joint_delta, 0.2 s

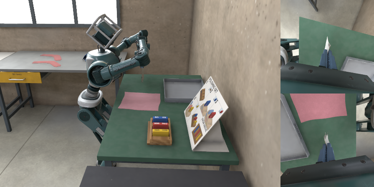R joints 110 0 -78 94 -69 101 7, 320 81 190, 1 -2 -100, -100 -1 -1, 2. L joints 107 74 -73 122 -66 115 144, 321 314 192, 0 0 -100, 100 0 0, 3. Torso joints 314. Base. Camera 415 -1799 830, -5 90 -42, 100 6 -1

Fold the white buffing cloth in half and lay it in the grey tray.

R500500500500500500500498 L500500500500500500500503 B500500500
